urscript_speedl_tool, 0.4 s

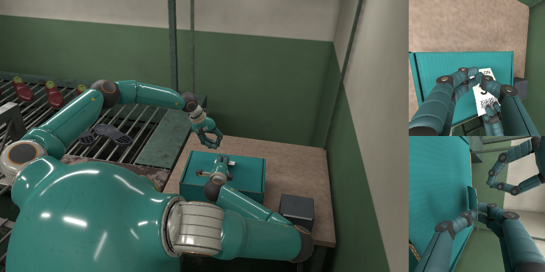R 85 820 1067, 18 27 95, 3 -96 27, 0, tips 0 -6 145, 12 7 146, -12 7 147. L 57 797 1167, 46 88 16, 88 -41 -26, 0, tips 0 5 145, 12 -5 146, -12 -4 147. Base. Camera 1756, 1 55 84, 100 -1 0

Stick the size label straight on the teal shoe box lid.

speedl(in_tool([0.000, -0.028, 0.004, 0.26, 0.03, 0.00]), a=5) # right
rq_move(255) # right
set_thumb([0.000, 0.000, 0.000]) # right
set_index([0.000, 0.000, 0.000]) # right
set_middle([0.000, 0.000, 0.000]) # right
speedl(in_tool([-0.009, 0.008, 0.021, 0.00, 0.00, 0.00]), a=5) # left
rq_move(255) # left
set_thumb([0.000, 0.000, 0.000]) # left
set_index([0.000, 0.000, 0.000]) # left
set_middle([0.000, 0.000, 0.000]) # left
set_base([0.000, 0.000, 0.000])
